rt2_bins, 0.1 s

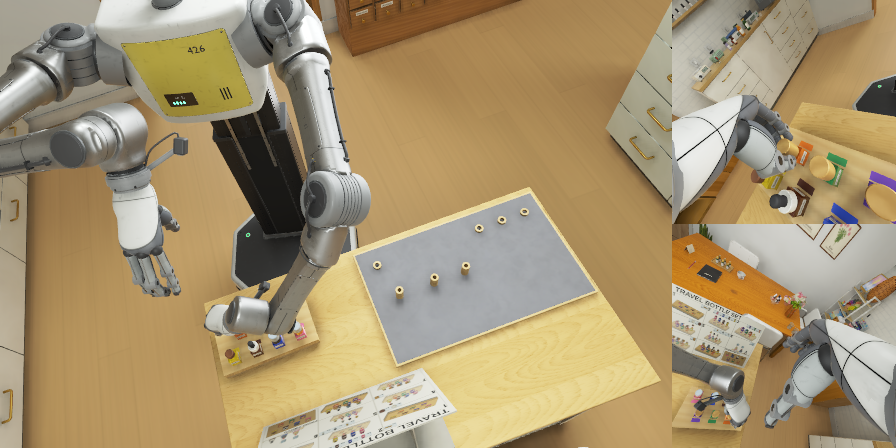R 562 10 548, 0 0 -100, 100 0 0, 104, tips 9 -10 133, 25 112 135, 7 113 135, -11 113 131. L 537 -28 94, 1 1 -100, 34 94 1, 21, tips 15 -31 134, 26 -69 136, 7 -68 135, -11 -46 61. Base. Camera 951 365 1253, -51 -9 -86, 5 99 -13

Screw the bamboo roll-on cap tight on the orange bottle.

0 128 128 128 128 128 128 0 128 128 128 128 128 128 128 128 128 128 128 128 128 128 128 128 128 170 182 128 128 128 128 128 128 128 128 128 128 129 130 128 128 128
